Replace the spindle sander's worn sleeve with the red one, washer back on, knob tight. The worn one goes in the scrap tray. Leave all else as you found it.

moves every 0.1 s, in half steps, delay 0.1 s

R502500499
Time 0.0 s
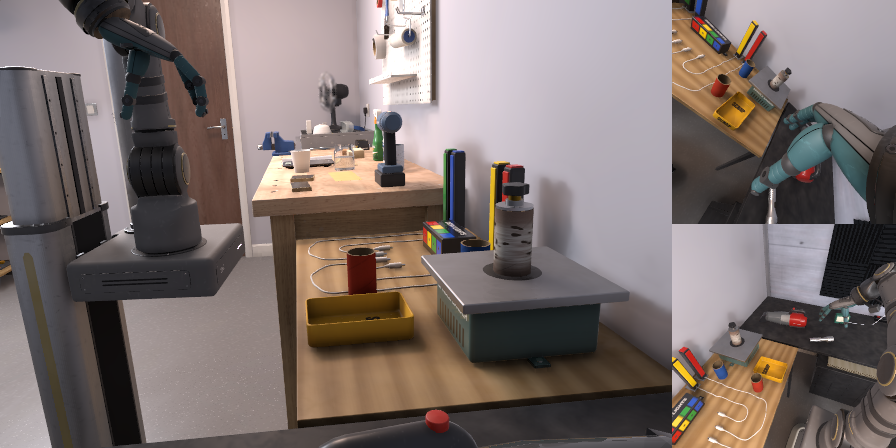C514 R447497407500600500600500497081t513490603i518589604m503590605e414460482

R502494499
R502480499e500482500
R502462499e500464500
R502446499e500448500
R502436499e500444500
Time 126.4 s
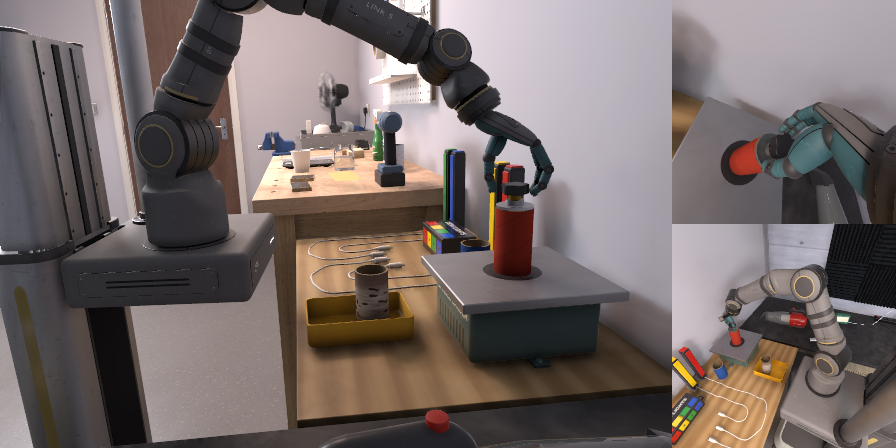C514 R568532424497600500598503479045t513511604i518568605m503569605e471453427

R501494496503364497500
R502490495505358496500
R502488493507354496500
R501490491507360496500t500504500i500496500m500497500
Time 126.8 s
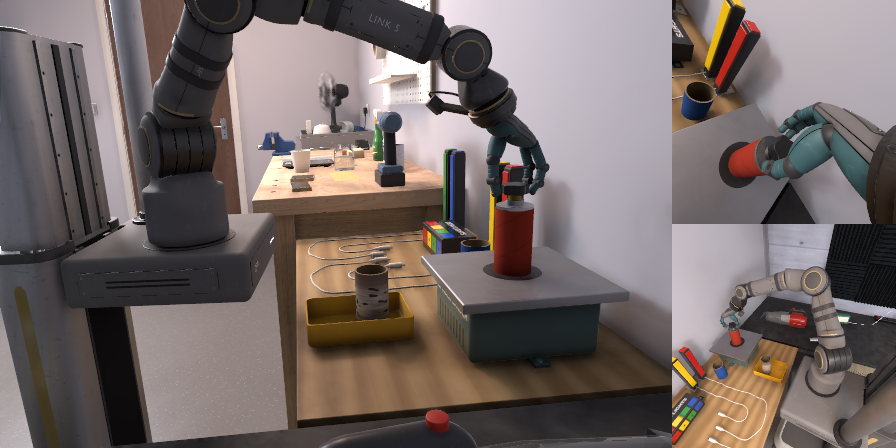C514 R568531424498600498584502554046t512510604i518568605m503569605e472466404

R499496492506384498500t500510500i500491500m500491500
R498500494504418499500t500509500
R499502498503470501500t500504500i499500500m500501500
R501500502501520502500t499508499i500499500m500503500
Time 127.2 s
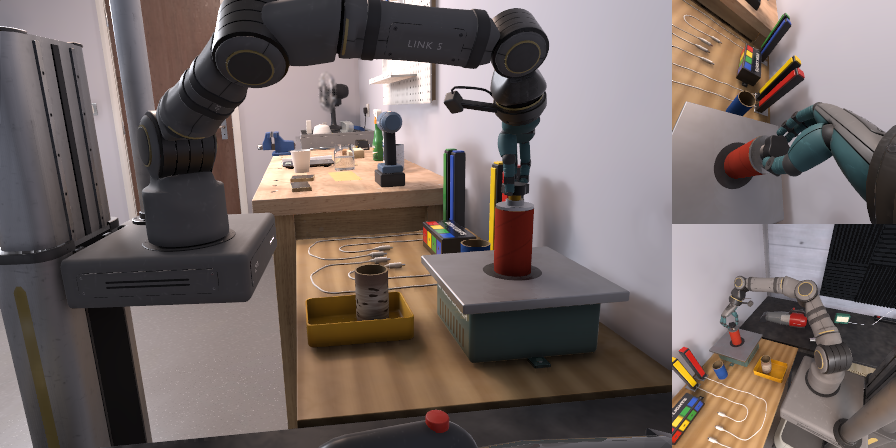C514 R568530422500600500545500589034t514515604i518561605m503562605e480479399

R503500501501572502500t499514497i500496499m500501499e451444500
R503500503500612500500i500494499
R502502506500636500500t501517496i500492498m501494499
R502504506500646500500t502517497
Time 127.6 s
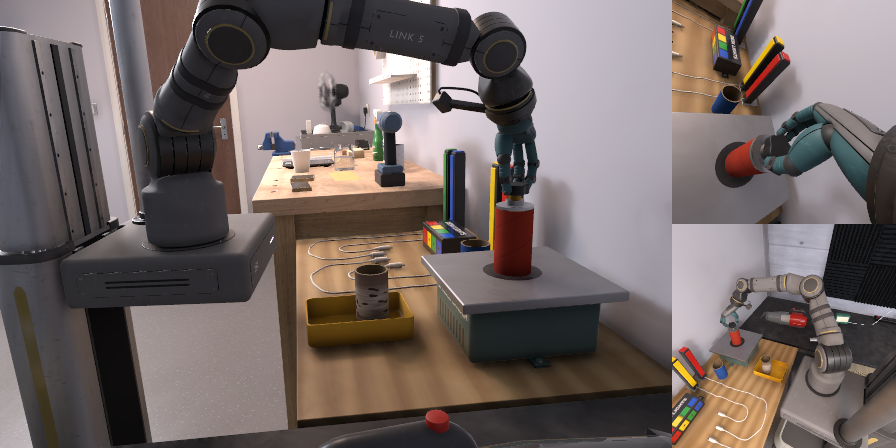C514 R568530422499600499582501557032t512516604i518559605m503562604e472467402

R503504503500646500500
R504500501501642497500t504516497
R504496501501640496500
R506494498501638496500t506515497i499493499m500496499
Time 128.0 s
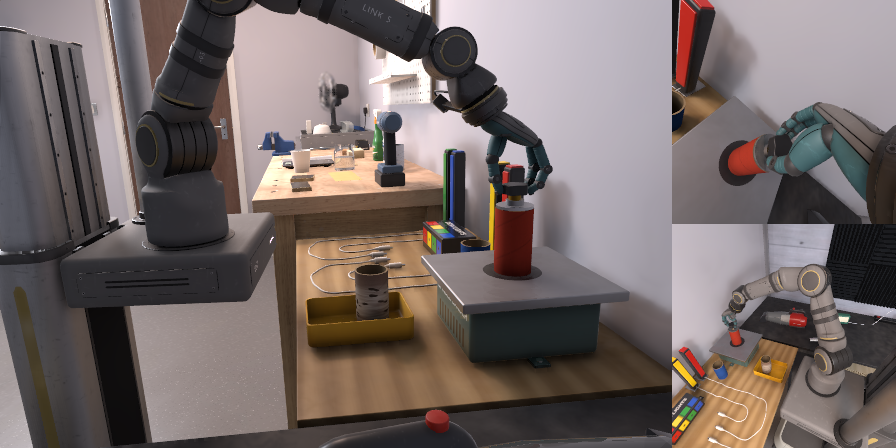C514 R568531423497600500596503473029t511519604i518560604m504563605e471453426

R506494498501642496500t506514497m500495499e537510589
R506496498498646494500
R505496496497650497500
R503496497495650498500t503511498
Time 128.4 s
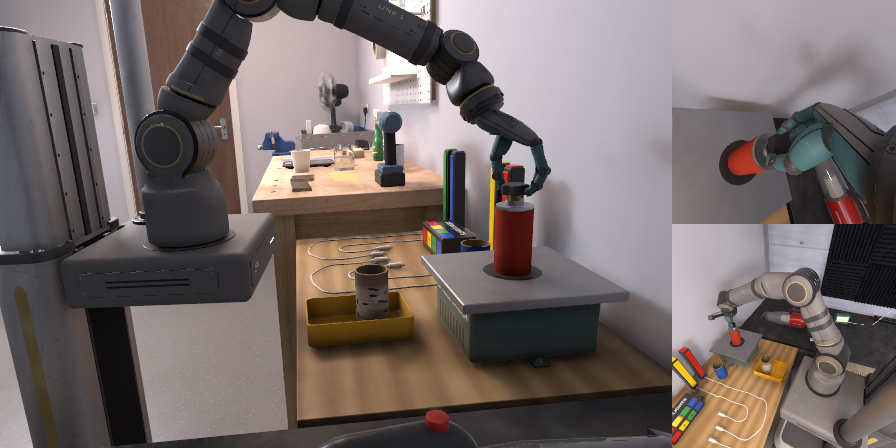C514 R569531422498600502556502417030t513520604i518561605m503563605e478457439

R502496499496630499500t501505499i500496499m500497499
R500498500496602499500t499500500i500501500m500501500
R501498502497552499500t499499500
R498498501499504498500t500498500i500501500m500501500
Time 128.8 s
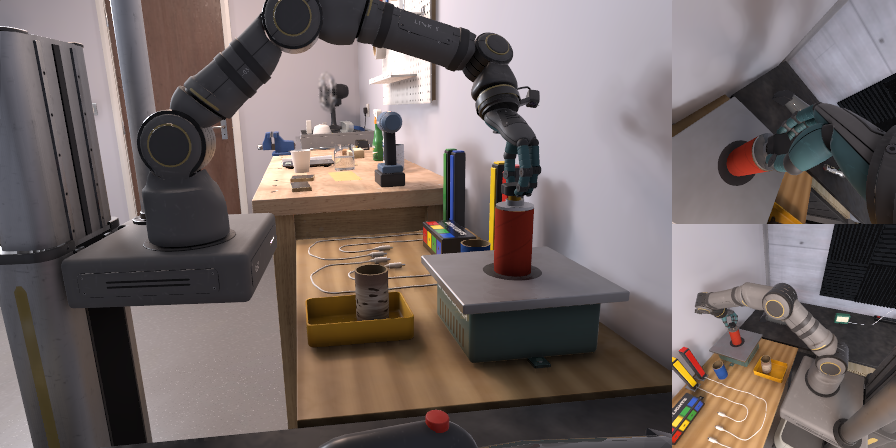C514 R569531422499600501499501400033t512519604i518563605m503565605e490468444

R498498501499450498500t500498500i500502500m500502500
R498496501499404498500t500496500i500503500m500503500
R499496503500374500500t500493500i499505500m500505500
R497498503500358500500m500503500
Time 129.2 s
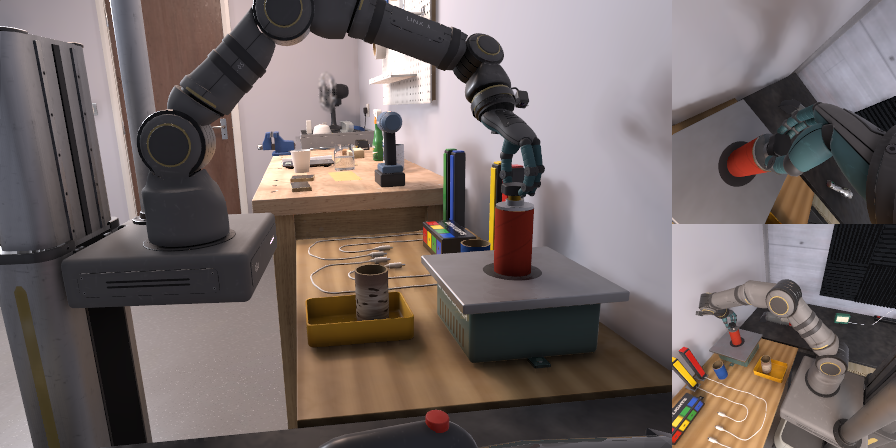C514 R569531423499600500539501408040t512515604i518566605m503569605e482459442

R494500502502358499500m500500501
R494500502502360499500t501498500m500499500e441468427
R497496499501378497500t501506500i500494500m500495500
R501494496501402496500t500509500i500488500m500490499
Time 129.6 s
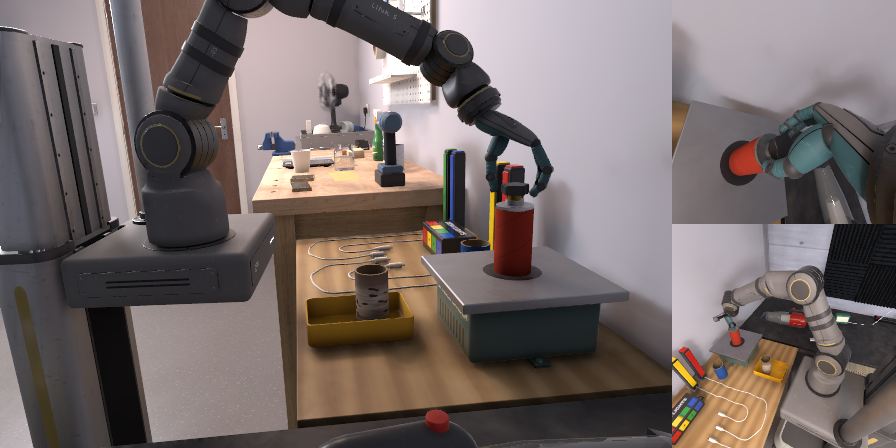C514 R568531423498600501593502462043t513512604i517567605m503568605e472453432

R502494495501434496500t500502500i500499500m500499500
Rt500507499i500497499m500498499
Rt501512498i500495499m500497499
Rt501517497i500490498m500494499
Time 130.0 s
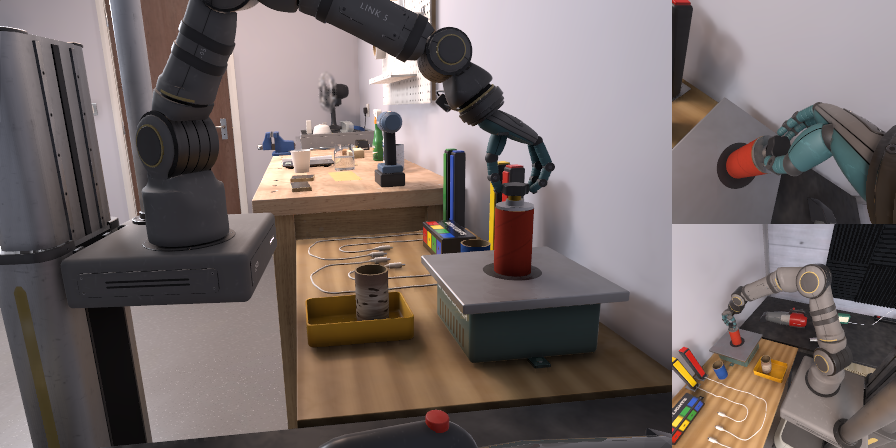C514 R568531423500600500599500490031t513518604i517560605m503563605e470453425

hold
R502500499500500500500t500516496i500492498m500494499
hold
R502500499500504500500t501520495i499490498m500493499
R503500497500528500500t502531488i499483495m501490497
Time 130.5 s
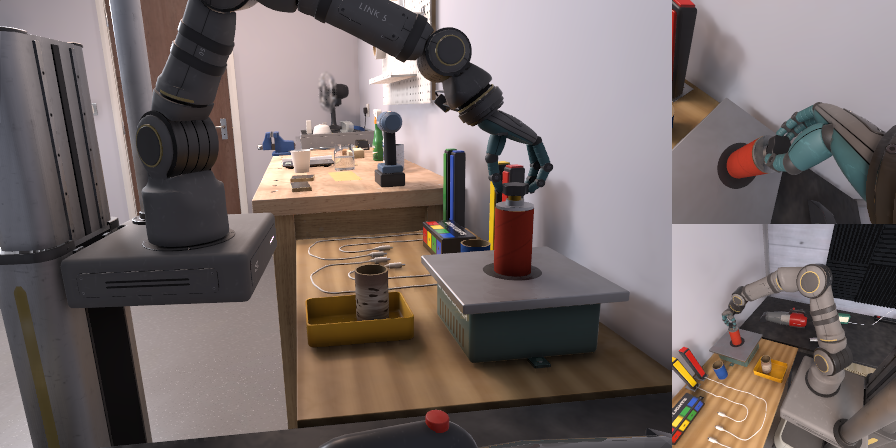C514 R568531423500600500600500490029t514519604i518559605m503562605e470453425

R503500497501556502500t503535485i499480493m501488496
R502500495501592502500t503536484i499479493m501486496
R502498495500616500500i499479492
R502498493497622499500
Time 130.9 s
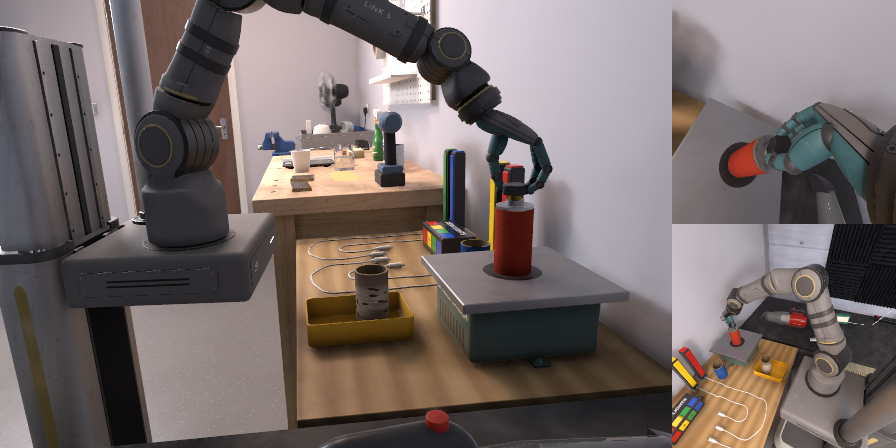C514 R569531423499600501587502451027t513521604i517559605m504562605e472453434

R501498491497614499500i500478492m500485495e550530546
R499498492497600499500e551534531
R497498492498584501500
R497498492498570501500
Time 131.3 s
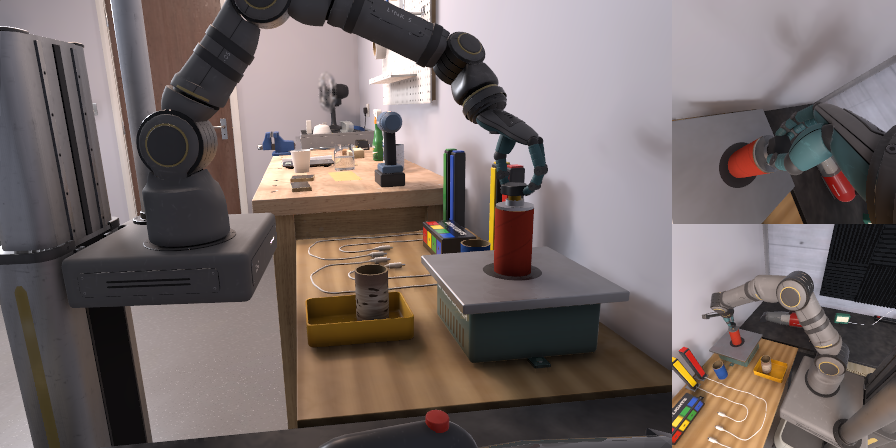C514 R570531423500600501546501411027t510521604i519557605m504563605e480458441

R496498493498560501500
R496498493500546500500t509535484
R494498494501534502500
R494498494501524502500
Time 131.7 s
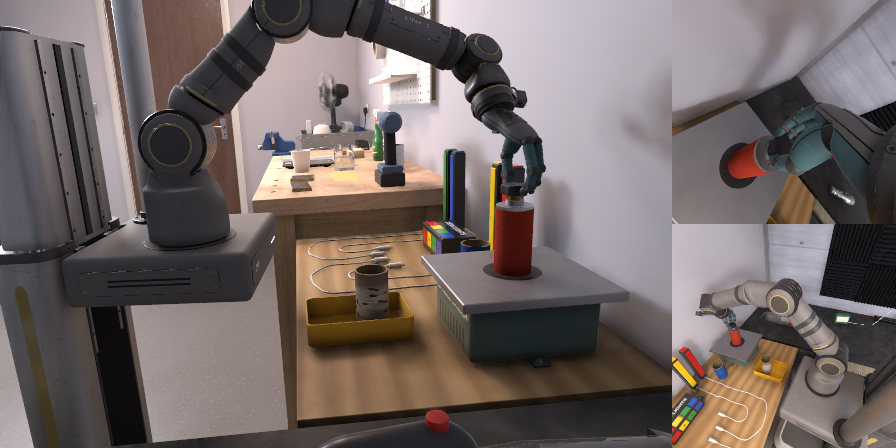C514 R570531422500600500520500402027t508521604i519557605m504563605e486463443

R494498494501520502500t511535484
R492498494501520502500
R492498494501520502500t512536483m499484494
R492498496501520502500
